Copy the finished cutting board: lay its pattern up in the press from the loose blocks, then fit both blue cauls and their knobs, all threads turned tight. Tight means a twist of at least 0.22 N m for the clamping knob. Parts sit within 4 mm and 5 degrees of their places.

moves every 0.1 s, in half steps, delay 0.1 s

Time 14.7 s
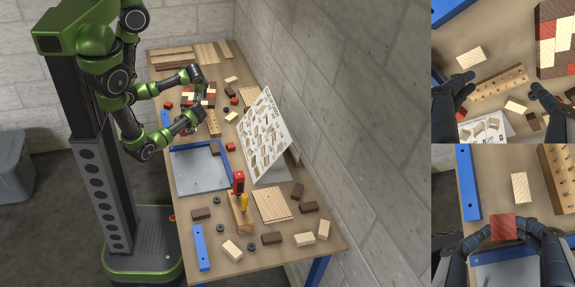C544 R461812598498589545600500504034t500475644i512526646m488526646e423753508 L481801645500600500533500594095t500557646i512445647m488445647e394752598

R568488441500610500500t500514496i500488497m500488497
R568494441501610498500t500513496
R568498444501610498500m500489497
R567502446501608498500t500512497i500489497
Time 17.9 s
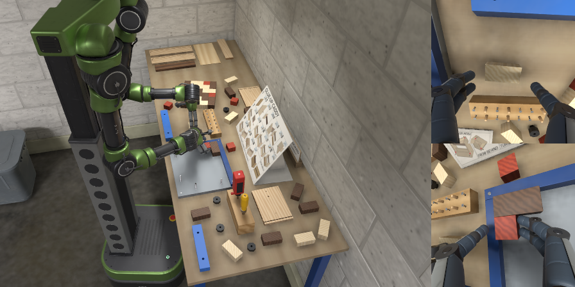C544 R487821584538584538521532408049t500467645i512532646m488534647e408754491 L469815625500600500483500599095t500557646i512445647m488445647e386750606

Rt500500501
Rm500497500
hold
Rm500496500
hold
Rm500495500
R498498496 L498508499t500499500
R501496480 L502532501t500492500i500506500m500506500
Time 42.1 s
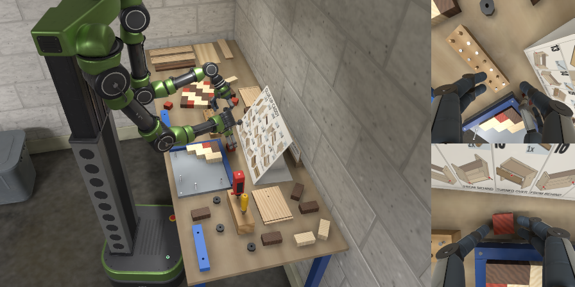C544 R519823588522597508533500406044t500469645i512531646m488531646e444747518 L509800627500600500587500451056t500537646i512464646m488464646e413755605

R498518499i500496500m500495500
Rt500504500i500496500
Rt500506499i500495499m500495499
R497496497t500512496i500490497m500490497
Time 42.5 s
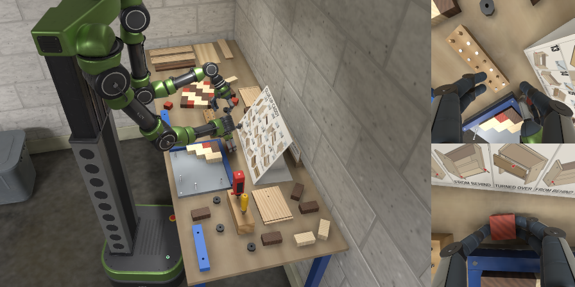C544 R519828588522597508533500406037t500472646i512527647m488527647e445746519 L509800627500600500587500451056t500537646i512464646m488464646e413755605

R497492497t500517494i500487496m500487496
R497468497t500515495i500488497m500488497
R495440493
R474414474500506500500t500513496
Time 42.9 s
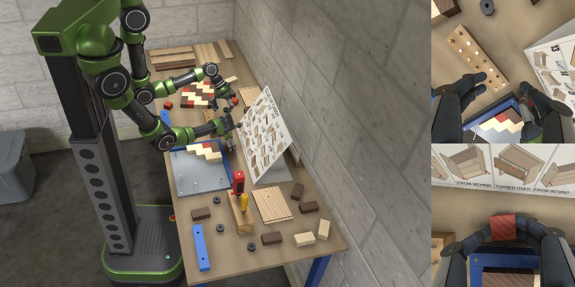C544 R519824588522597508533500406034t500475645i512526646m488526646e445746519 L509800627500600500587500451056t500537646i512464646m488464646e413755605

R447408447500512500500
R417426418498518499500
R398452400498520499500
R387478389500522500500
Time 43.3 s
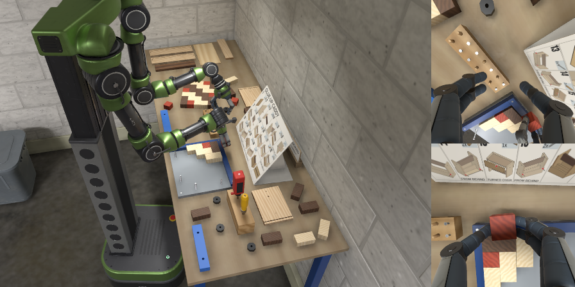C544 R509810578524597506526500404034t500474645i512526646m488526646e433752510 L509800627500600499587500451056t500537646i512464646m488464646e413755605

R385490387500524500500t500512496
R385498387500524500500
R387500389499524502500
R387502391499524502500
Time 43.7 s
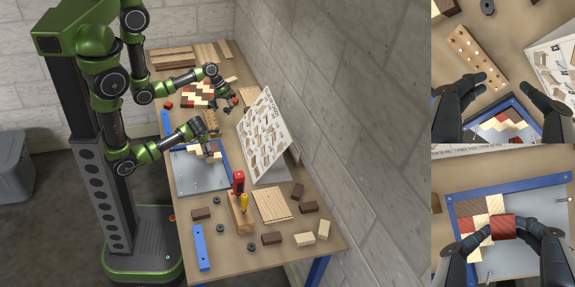C544 R489808558524597504512500401034t500474645i512526646m488526646e409754493 L509800627500600500587500451056t500537646i512464646m488464646e413755605

R395504398499524502500
R416518420498518499500
R443530446498512499500
R471528472
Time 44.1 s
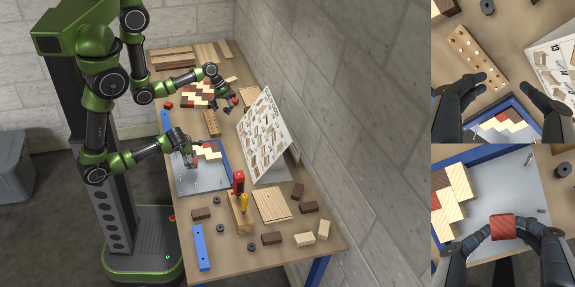C544 R472810542524597500499500400034t500474644i512526646m488526646e387749479 L509800627500600500587500451056t500537646i512464646m488464646e413755605

hold
R498504499
hold
hold
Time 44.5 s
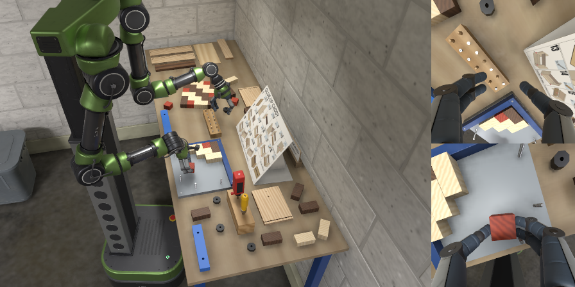C544 R469813539524597499498500400034t500474644i512526646m488526646e383747477 L509800627500600500587500451056t500537646i512464646m488464646e413755605

hold
hold
R498488499e499490502 L498488499e500490500
R498472499e499474502 L498472499e500474500
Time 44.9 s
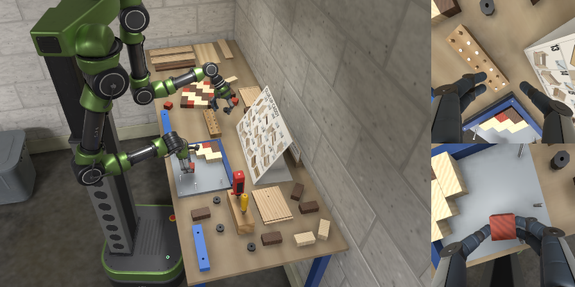C544 R469813539524597499498500400034t500474644i512526646m488526646e383748477 L509800627500600500587500451056t500537646i512464646m488464646e413755605

R498456499e499458502 L500456500e500458500
R497452500e500450500 L497452500e500450500
R497458500e500456500 L497458500e498456499
R497474500e500472500 L497474500e498472499
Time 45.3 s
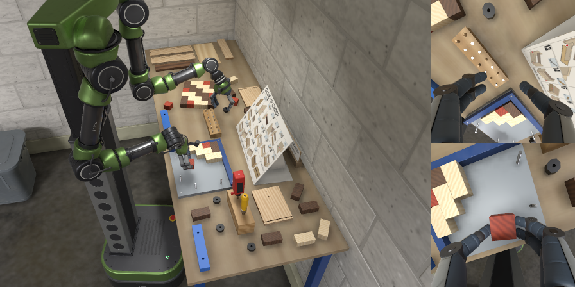C544 R469805539524597499498500400034t500474644i512526646m488526646e383741477 L509792627500600500587500451056t500537646i512464646m488464646e413749605

hold
hold
hold
B502499503
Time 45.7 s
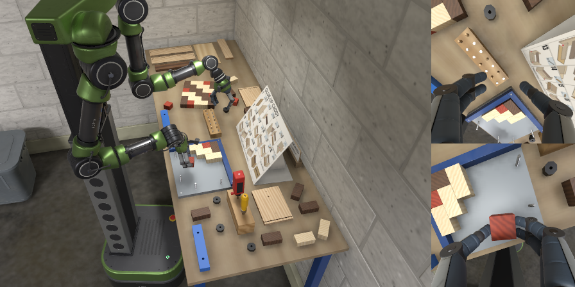C544 R469803539524597499498500400034t500474644i512526646m488526646e383738477 L509791627500600500587500451056t500537646i512464646m488464646e413745605

B511496513
B526491529
B539486544
B548483553
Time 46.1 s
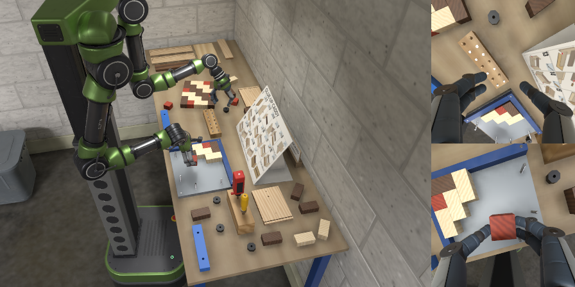C544 R475803542525597500504499400034t500474644i512526646m488526646e391738475 L509790631501600499590499456056t500537646i512464646m488464646e416745604

B551482556
B548483554
B540486545
B527490531
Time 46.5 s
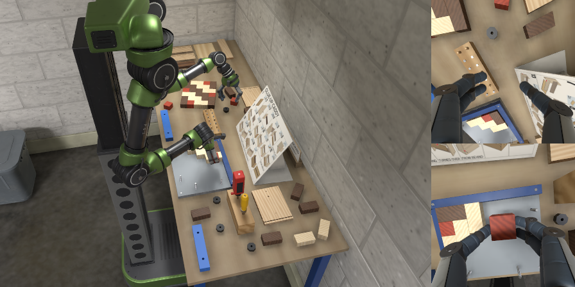C544 R500804546523597505520500402034t500474644i512526646m488526646e424738468 L520791640500600500596500471056t500537646i512464646m488464646e428745600

B512496515
hold
hold
hold
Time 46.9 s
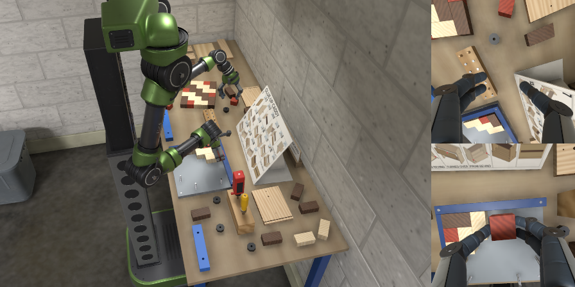C544 R503803549524597505524500403034t500474644i512526646m488526646e436738466 L519790644500600500597500475056t500537646i512464646m488464646e432745598

hold
L511502499502500501500
hold
hold
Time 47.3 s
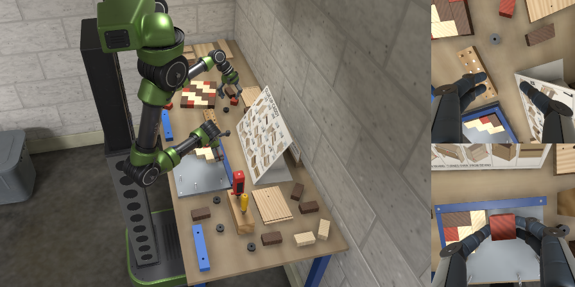C544 R503803549524597505524500403034t500474644i512526646m488526646e436738467 L519790644500600500597500475056t500537646i512464646m488464646e432745599

hold
hold
R498516499 L498522519503494500500
R503536500500502500500 L502548542504486498500
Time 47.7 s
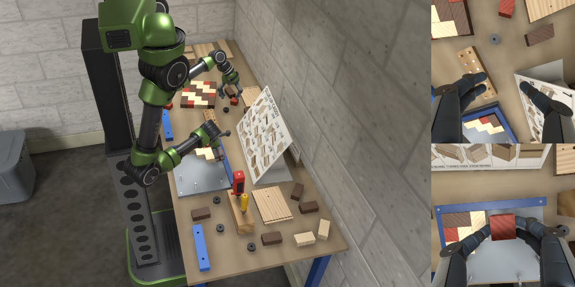C544 R503803549524597505524500403034t500474644i512526646m488526646e436738467 L519790644500600500597500475056t500537646i512464646m488464646e432745599

R506548499 L504576575508478499500
R506546499 L505588599511470499500
R501530498 L506584623514462498500
R498514499 L505566640517456498500
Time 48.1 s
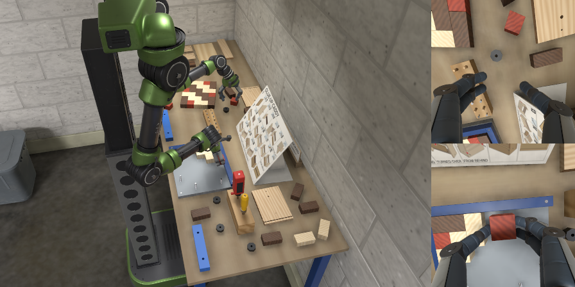C544 R504811549524597505523500403034t500474644i512526646m488526646e437739468 L520804658500600505599500490056t500537646i512464646m488464646e435745601

L504538652518452499500
L504516657520452501500
L506504659520452503500
L506502652520454503500
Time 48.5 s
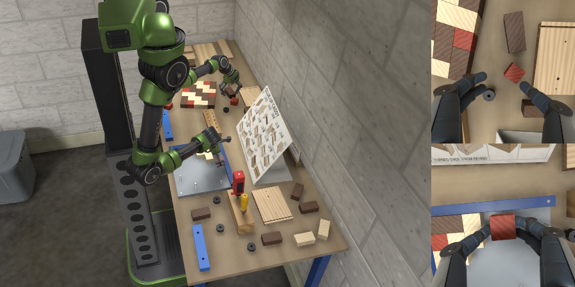C544 R504812549524597505523500403034t500474644i512526646m488526646e437739468 L521811685497599514598500519056t500537646i512464646m488464646e445744611

L506512620516462503500
L503524582512474502500
L500522541506486502500
L499510514504494501500
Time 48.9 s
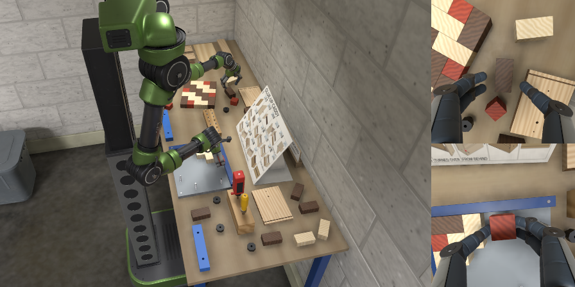C544 R504812550524597505523500403034t500474644i512526646m488526646e437739468 L522815706491597521592500539056t500537646i512464646m488464646e455740623

hold
hold
hold
Rt500513497i500487496m500487496
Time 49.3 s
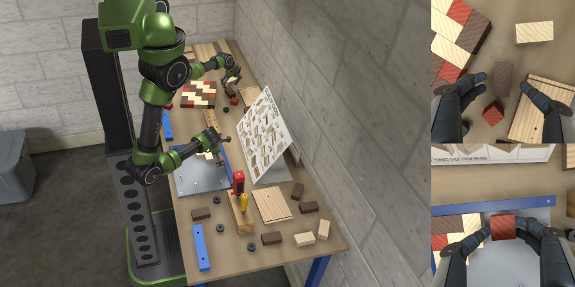C544 R504812549524597505523500403034t500474644i512526646m488526646e437739468 L522815707490597522591500541056t500537646i512464646m488464646e456739625

hold
hold
R501520498500502500500 L501526498t500497500i500502500m500502500
R504542498499502502500i500489497m500489497 L503554497500502500500t500490498i500507499m500507499
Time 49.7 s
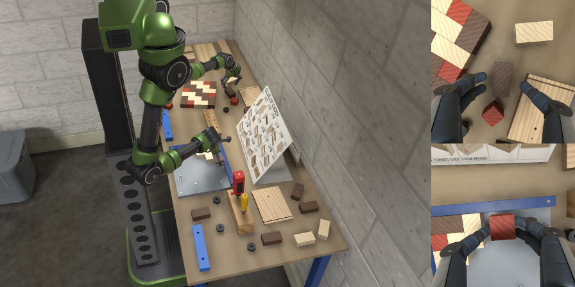C544 R504812549524597505523500403034t500473645i512525646m488525646e437739468 L522816707490597522591500540056t500537646i512464646m488464646e456739625

R506552499 L503564497t500495500i500505500m500505500
R504546501 L501554498t500495500i500505500m500508500
R501532498 L498534499t500497501i500504501m500504501
R498520499t500510498i500492498m500492498 L497518497t500496500i500504500m500504500
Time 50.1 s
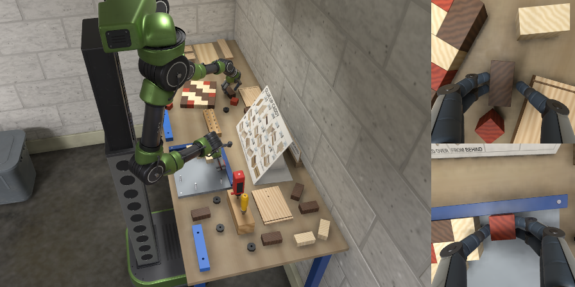C544 R505821550523597504522499402034t500473645i512525646m488525646e439740471 L523826707490597522592500540043t500530645i512470646m488471646e459738628

Rt500503499i500497499m500497499 Lt500496500i500505500m500504500
Rt500499500i500501500m500501500 Lt500495499i500504499m500504499
R500500497t500498500i500502500m500502500 Lt500487496i500510498m500510498
Rt500497500i500503500m500503500 Lt500479492i500516495m500516495
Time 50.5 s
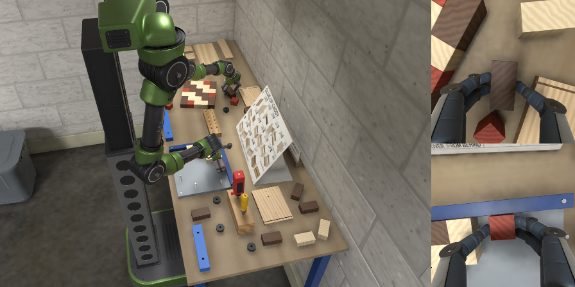C544 R505823550523597504522499402037t500472645i512526646m488526646e439740471 L523828707490597522592500540037t500527645i512473646m488474646e460737629

Ri500503500m500503500 Lt500481493i500515496m500515496
Lt500482494
Rt500499500i500502500m500502500 L498496499t500484495
R497498497506500502500t500497500i500503500m500503500 Lm500514496
R496490492529500508500 Lt500485495i500514496
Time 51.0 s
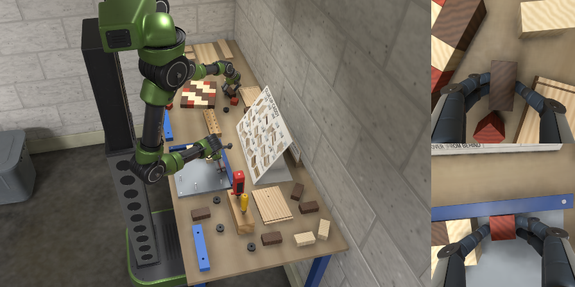C544 R505823550523597504522499402043t500469645i512529646m488529646e439740472 L523828707490597522592500540034t500525644i512474646m488474646e460737629

R496484489554498515500 L498496499t500485496
R497480500555500511500 L498474499
R498484524 L498446496m500513497
R496492537513500500500 L497420475498512499500
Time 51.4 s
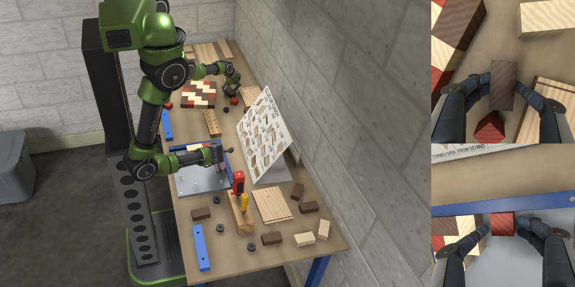C544 R505821549516595528522524405047t500467645i512532646m488532646e431739475 L523827707490597522592500540034t500525644i512474646m488474646e459737628

R496500537 L496408441496528499500t500486496i500513497
R496500530 L493420400493548499500i500512497m500512497
R497498523i500501501m500501501 L492442370491562498500t500487496
R494498513 L491468352488572498500
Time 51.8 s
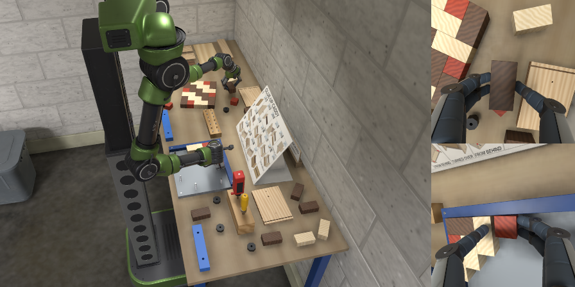C544 R504820556516593533522529407048t500467645i512532646m488532646e435740474 L523812698494598521597500526034t500525645i512474646m488474646e451742619

L490484346487576500500i500511497m500511497
L492494344487578500500t500488497
R499500502m500498499 L492498344487578503500
Rm500497499 L493498346487578503500
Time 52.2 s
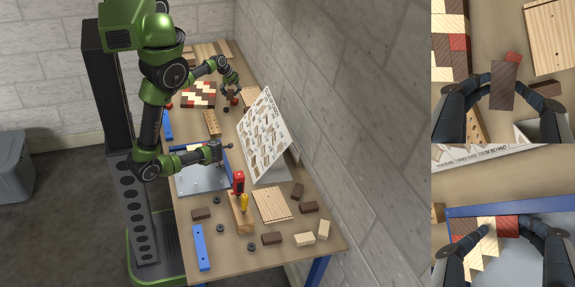C544 R504820558516593533522529407050t500467645i512534647m488535647e436740474 L521808671503599516598500481034t500525645i512474646m488474646e441745606

Ri500498499 L493494346488578506500
Rm500496499 L493488346488576506500
L492482344489576507500
Rm500495500 L494476348491574508500
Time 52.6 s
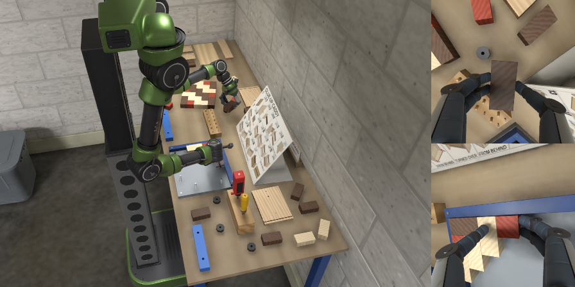C544 R504820558516593533522529407050t500467645i512533646m488534646e436740474 L520807644505600508579501438035t500526645i512474646m488474646e434745600

Ri500498500 L493470353491574511500
Rm500495500 L493468374492564509500
L493472400494550508500
Rm500495500 L496482435495532503500
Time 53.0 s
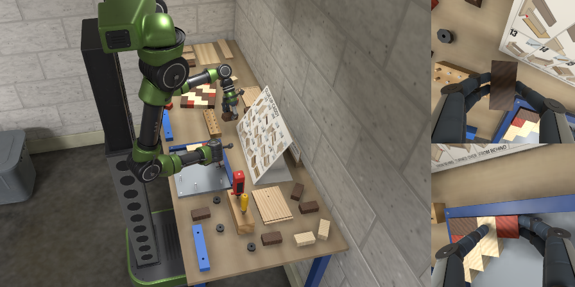C544 R504820558516593533522529407050t500467645i512533646m488534647e436740474 L519802618502600502544501410035t500526645i512474646m488474646e431745599

Ri500497500m500494500 L498490468496516502500
hold
Rm500494499
hold
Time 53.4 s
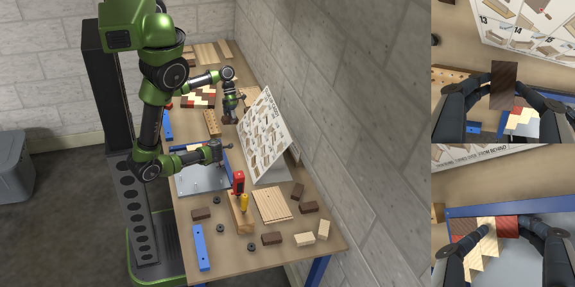C544 R504820558516593533522529407049t500467645i512533647m488534647e436740474 L519800610500600500531500405035t500526645i512474646m488474646e431745599

Rm500494499
hold
Rm500494499
hold
Rm500493499
R500496490 L497502495500506500500
R503492471 L494506485501512498500
R505472468i500499500 L491512472500518497500
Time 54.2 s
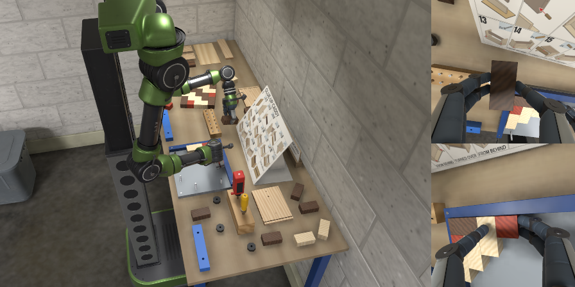C544 R504820557516593533522529407048t500467645i512532647m488532647e436740474 L519800609500600500531500405035t500526645i512474646m488474646e431745599

R507446475t500499500i500502500m500501500 L488514464501524496500
R533426472t500497500i500504500m500507500 L485518449501534496500
R565418455t500499500i500502500m500505500 L481522431501546493500
R594422437t500495500i500506500m500509500 L476524414499558492500
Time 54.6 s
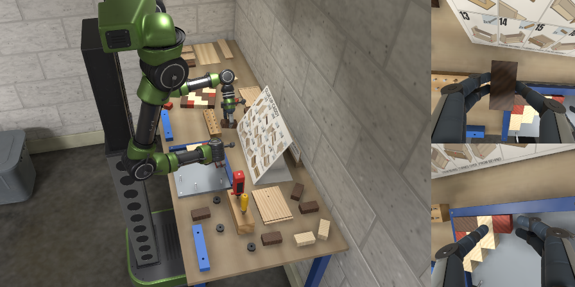C544 R506812552516593533522530407048t500466645i512532647m488529646e431739476 L517803604502600501517500401035t500526645i512474646m488474646e429745599

R609426426t500499500i500502500m500503500 L474524405498566490500
R615436415499502502500t500493500i500508500m500508500 L475520397498572490500
R615448405497506500500t500498500i500502500m500502500 L472516391496574489500
R611466394496516502500t500492500i500508500m500508500 L469510385495578491500
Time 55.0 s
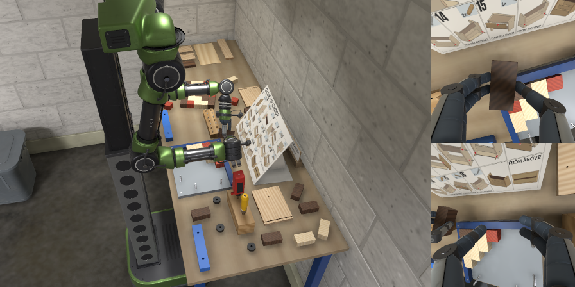C544 R524799540516593534521530407057t500462645i512536647m488536646e435742488 L513807587508600498478500402035t500526645i512474646m488474646e427745600

R604482383492528504500t500498500i500502500m500502500 L467506381492582491500
R595492376489548507500t500492500i500508500m500509500 L468500377492586491500
R584496370486568512500t500499500i500502500m500502500 L469498375489586491500
R571498364485586516500t500492500i500508500m500509500 L472500375489584491500
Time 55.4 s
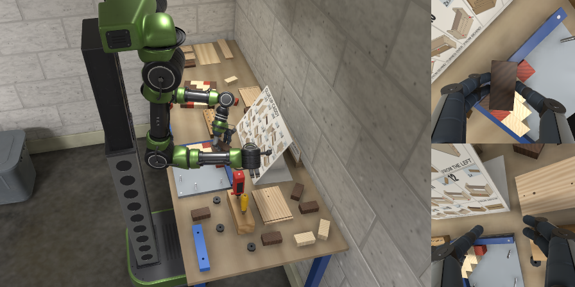C544 R544794520519594528506527404068t500457645i512542647m488542646e448744494 L508809566511599490433500425035t500526645i512474646m488474646e429745602

R560498358485596519500t500499500i500502500m500501500 L476502380486580492500
R548500354487602520500t500491500i500509500m500508500 L479512401489566494500
R539500349488604521500t500498500i500502500m500501500 L481522434493548499500
R525514351492600522500t500492500i500508500m500508500 L485524467496528502500
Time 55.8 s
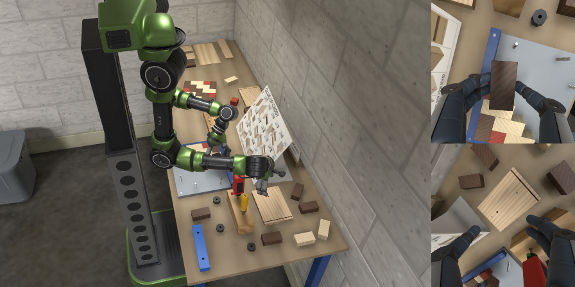C544 R555794494518598510451517414079t500451645i512548647m488548646e453745495 L503809545509597479406501466035t500526645i512474646m488474646e437745599

R515532353497594520500 L490514487
R505560366499582520500
R498582381500572516500
R496590409500554513500
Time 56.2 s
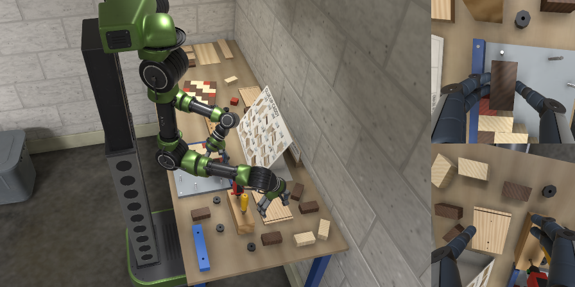C544 R558800467506600501411506456094t500444645i512555647m488555646e460745493 L501813540505597477403500478035t500526645i512474646m488474646e440745597

R495584437499538507500
R496558466499520504500
R496530486
R498508499 L497498503
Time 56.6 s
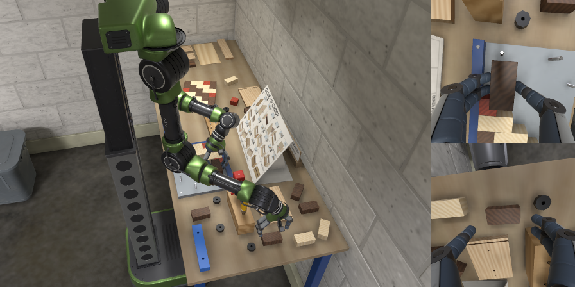C544 R558814454500600501402500481095t500443645i512556647m488555646e465745490 L501813540505597476403500477035t500526645i512474646m488474646e440745597

hold
R499498502498500499500
hold
hold
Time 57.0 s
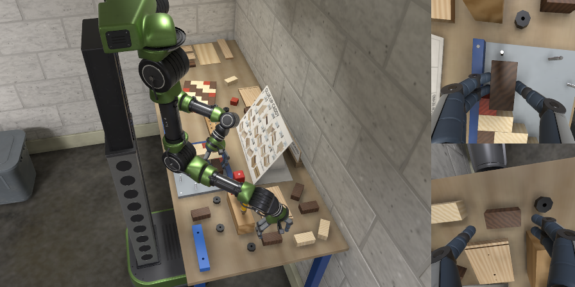C544 R558815454500600501402500482095t500443645i512556647m488555646e465745490 L501813540505597476403500477035t500526645i512474646m488474646e440745598

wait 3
R497498503 L497500503
R498498506
hold
hold
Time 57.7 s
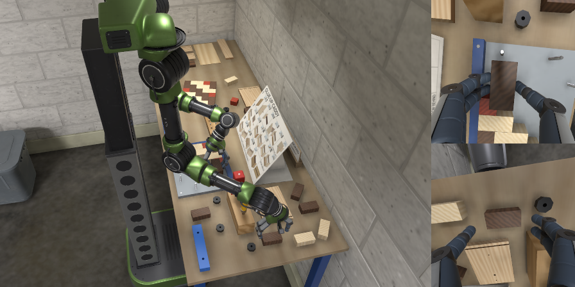C544 R558816454500600500402500482095t500443645i512556647m488555646e465745490 L501813540505597476403500477035t500526645i512474646m488474646e440745598

hold
R498524506t500502500i500499500m500498500 L499520502500502500500
R497548510t500504500i500498500m500497500 L500540503500504500500
R497558510t500513501i500491501m500489501 L499550504
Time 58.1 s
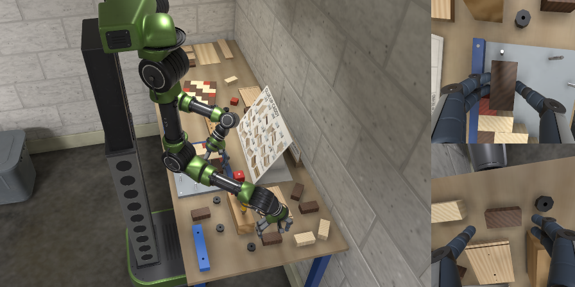C544 R558816454500600500402500482094t500444645i512556647m488555646e465745490 L501814540505597476403500478035t500526645i512474646m488474646e441745597

R496550505t500505500i500494500m500494500 L499546504
R497534500t500504500m500495500 L497532503
R497518500t500502499i500497499m500496499 L499520502t500491498i500508498m500508498
Ri500496500m500501500 L497508500t500497499i500503499m500503499
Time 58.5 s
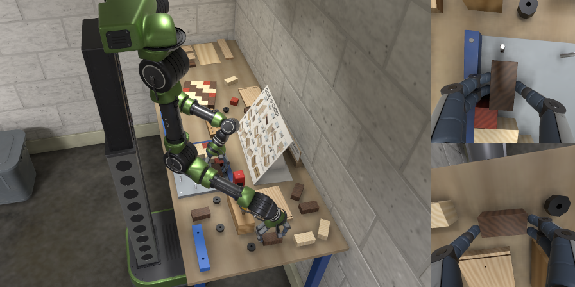C544 R558826455499600501402500482079t500451646i512549647m488548647e467745490 L502822541505597476402500479035t500526645i512474646m488474646e443745596

Rt500504500i500497500m500497500 L496500499502500494500t500501500i500499500m500499500
Rt500514499i500490500m500488500 L493486497508500468500t500502500i500498500m500498500
R499492502t500523497i500483499m500481499 L494474495512498443500t500503500i500497500m500497500
R496470502t500520498i500485499m500484499 L506474502511498448500t500504500i500496500m500496500
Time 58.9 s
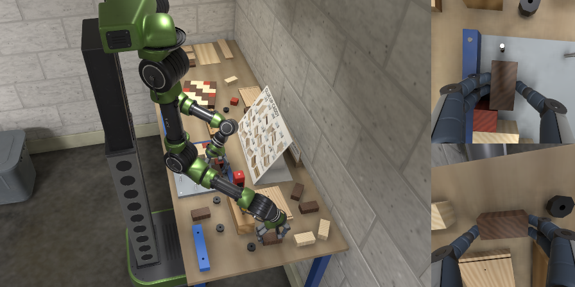C544 R558827455500600500402500482075t500454645i512547647m488547646e467745490 L502823540510597478402506479038t500528645i512472646m488473646e440745597

R498442506498498499500t500517498i500486499 L522482510t500505500i500496500m500496500
R505420529498482499500t500512499i500490499m500488499 L532492515
R515412558500460500500t500509500i500492500m500490500 L530498517m500498500
R516426595500432500500t500507500i500494500m500492500 L524500514
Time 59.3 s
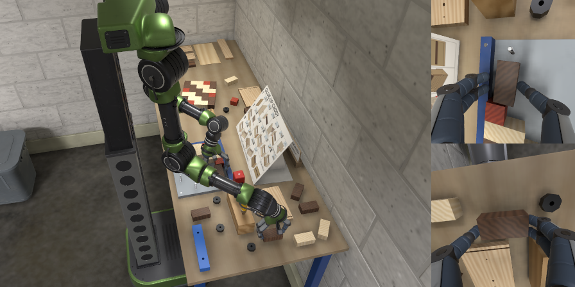C544 R558819457500600500402500479074t500455645i512546647m488546646e465745491 L505819541532593483407529479047t500533645i512468646m488469646e433745601

R507448619500412500500t500506500i500495500m500493500 L518500509
R484470631502400501500 L511500506
R463478629503396500500 L503498503
R440472619503398500500t500507500
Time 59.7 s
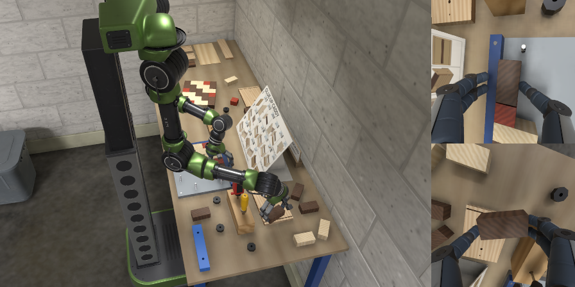C544 R560808475500600499423499436075t500454645i512546647m488546647e464745492 L509819543532593483406528479050t500535645i512468646m488468646e435745600

R427462603503406500500
R430460577502424501500 Lt500497500
R442466553502446501500t500508500i500494500
R463478530502468501500
